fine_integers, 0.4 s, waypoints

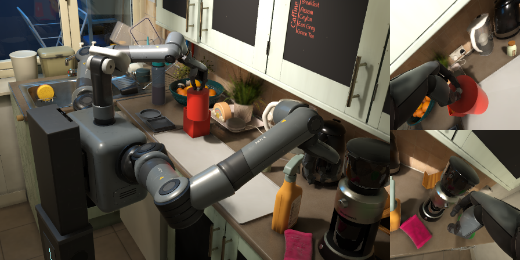R 402 -551 1215, 0 0 -100, 82 -57 0, 8, tips 17 29 123, 25 63 125, 6 44 75, -13 41 66. L 591 225 1188, 0 -1 -100, -99 15 0, 0, tips 14 -35 123, 24 -58 124, 6 -45 63, -14 -43 57. Base. Camera -444 -1088 1826, 55 70 -45, 80 -60 4
40165,-55096,121547,-27811,-14592,-42,777,1709,2917,12329,2499,6332,12459,560,4355,7458,-1315,4069,6645,59055,22506,118843,20448,-23738,35,42,1447,-3466,12316,2448,-5788,12443,560,-4530,6337,-1359,-4323,5664,0,0,0

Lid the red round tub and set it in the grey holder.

40146,-55136,121523,-27817,-14592,-43,757,1719,2913,12327,2486,6295,12457,560,4406,7411,-1325,4074,6575,58495,32113,119736,21004,-23236,60,0,1947,-4667,11916,2355,-4578,11977,560,-4532,6328,-1351,-4332,5666,-1,0,1
